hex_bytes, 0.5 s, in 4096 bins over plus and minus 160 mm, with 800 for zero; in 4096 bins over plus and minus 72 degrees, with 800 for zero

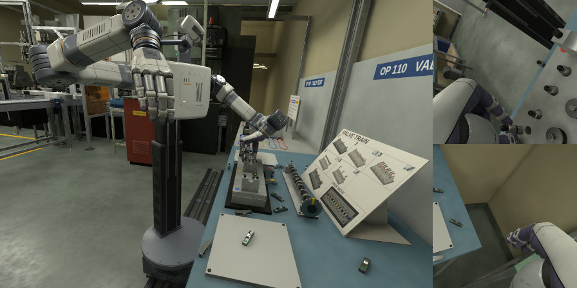R -120 64 438, 0 100 0, 47 0 -89, 96, tips 15 -12 123, 21 106 124, 4 106 125, -13 107 122, -28 104 102. L 155 306 831, -13 95 -28, 91 0 -42, 0, tips 15 -36 124, 16 -57 125, 7 -45 63, -10 -43 56, -22 -42 51. Base. Camera 1270, 2 28 96, 100 -7 0

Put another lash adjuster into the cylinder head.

80080080080080080000080080080080080080080080080080080080080080080080B7FE836803806802FFF800800800800800800800800800800800800800800800800800800
